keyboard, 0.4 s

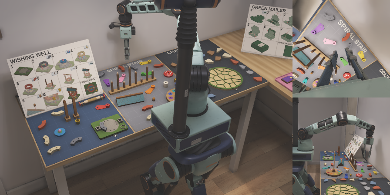R -108 1027 1694, 1 100 -1, -1 1 100, 32. Base. Camera 1957, 0 62 78, 100 0 0

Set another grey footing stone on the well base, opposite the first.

> d10 f51 w46 e3
